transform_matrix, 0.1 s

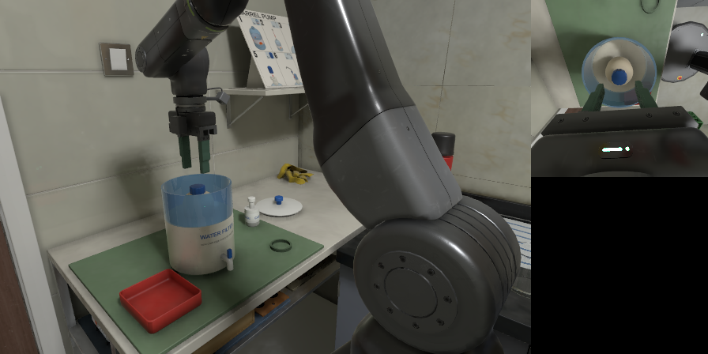R 598 19 251, 0 0 -100, -97 -24 0, 56. Camera -67 288 439, 78 -54 -30, -57 -82 -1
matrix: 0.244 -0.970 -0.002 0.598 -0.970 -0.244 0.000 0.019 0.000 0.002 -1.000 0.251; gripper: 0.056

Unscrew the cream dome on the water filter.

matrix: 0.244 -0.970 -0.002 0.598 -0.970 -0.244 0.000 0.018 0.000 0.002 -1.000 0.246
